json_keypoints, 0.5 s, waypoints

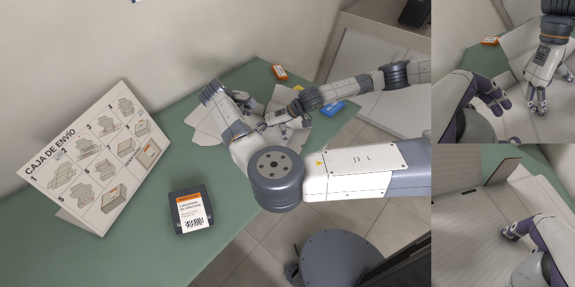R 553 68 13, 4 2 -100, 76 65 4, 96, tips 14 -16 122, 23 101 126, 5 103 124, -10 40 66, -21 39 59. L 599 198 168, -9 -19 -98, -36 92 -15, 35, tips 15 -20 124, 24 -71 125, 6 -69 125, -10 -40 66, -21 -39 60. Base. Camera 185 711 764, 49 -45 -75, -68 -73 0
{"right": {"points": [548.7, 65.2, 133.4, 509.2, 30.5, 10.9, 597.2, 105.9, 16.0], "thumb": [13.8, -15.7, 121.7], "index": [23.1, 101.3, 125.7], "middle": [5.1, 103.1, 124.1], "ring": [-9.6, 40.1, 66.0], "little": [-21.4, 39.1, 59.3]}, "left": {"points": [610.3, 221.1, 285.3, 589.4, 223.2, 164.0, 609.1, 172.3, 172.3], "thumb": [15.3, -19.7, 124.2], "index": [23.6, -70.6, 125.1], "middle": [6.1, -69.2, 125.1], "ring": [-9.9, -40.0, 66.0], "little": [-20.9, -39.2, 59.6]}, "base": [0.0, 0.0, 0.000]}

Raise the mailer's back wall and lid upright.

{"right": {"points": [548.8, 62.9, 110.0, 506.9, 26.5, -11.2, 594.7, 102.2, -8.8], "thumb": [16.0, -8.5, 124.7], "index": [23.8, 106.5, 123.7], "middle": [8.4, 110.3, 126.1], "ring": [-9.7, 40.1, 66.1], "little": [-20.6, 38.9, 59.3]}, "left": {"points": [649.5, 230.8, 257.7, 618.5, 241.5, 140.0, 632.2, 197.4, 141.4], "thumb": [15.4, -24.2, 124.8], "index": [23.6, -67.6, 125.7], "middle": [6.4, -67.7, 125.6], "ring": [-9.9, -41.0, 66.0], "little": [-21.4, -39.2, 60.1]}}
